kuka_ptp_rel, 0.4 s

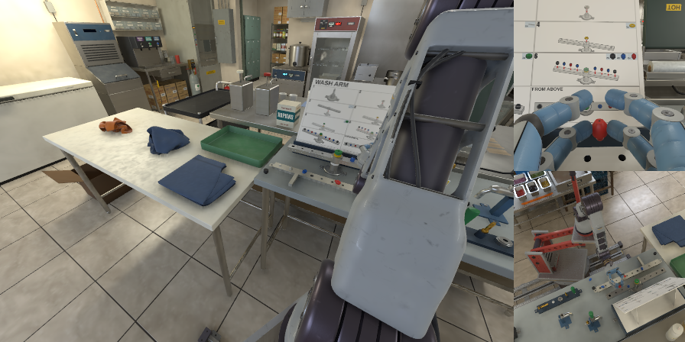R joints 62 35 135 0 -77 88, 580 -554 1028, 47 -88 -6, -88 -47 3, 12, tips 18 -14 146, 18 14 146, -18 15 147, -18 -15 147. Torso joints 403. Base. Head -31 37. Camera 289 145 1388, 69 -41 -60, -52 -86 0

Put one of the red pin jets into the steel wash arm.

PTP_REL {A1 -1.30, A2 1.83, A3 -0.47, A4 0.38, A5 -3.81, A6 1.27}
GRIP(12.1)
SET_middle({middle_x 0.0, middle_y -1.2, middle_z -1.1})
SET_ring({ring_x 0.0, ring_y 1.1, ring_z -1.2})
